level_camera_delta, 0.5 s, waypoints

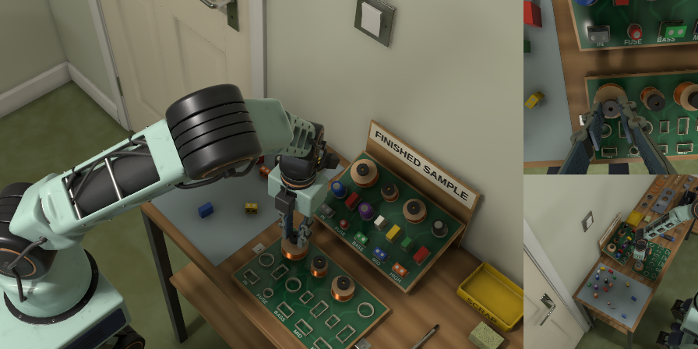R 53 1059 715, 0 100 0, 81 0 -59, 24. Base. Camera 1131, -1 77 63, 100 1 0

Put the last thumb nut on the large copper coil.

R500505500500500500477 B500500500
